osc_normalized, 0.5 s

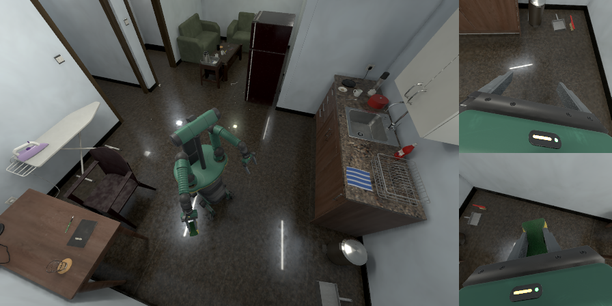R 444 -445 1042, 48 -31 -82, -55 -84 0, 37. L 437 251 1028, 49 6 -87, 13 -99 1, 110. Base. Camera 796 -439 2339, -39 42 -82, 73 68 0

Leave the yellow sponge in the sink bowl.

[0.000, 0.002, 0.001, 0.000, 0.000, 0.000, 0.35, 0.000, 0.002, -0.001, 0.000, 0.000, 0.000, -1.00, -0.150, 0.619, 0.316]
